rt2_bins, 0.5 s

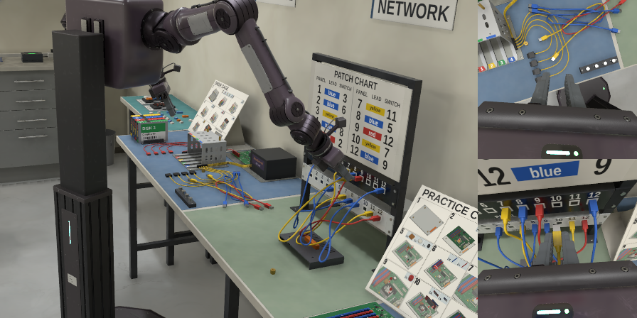R 231 -750 265, 63 -32 -71, -46 -89 -1, 13. L 350 47 286, 28 -32 -90, -77 -64 -1, 23. Base. Camera -1178 -1419 805, 76 57 -31, 61 -79 4

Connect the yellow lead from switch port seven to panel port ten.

0 152 115 114 127 128 127 255 128 128 128 128 128 128 202 128 128 128
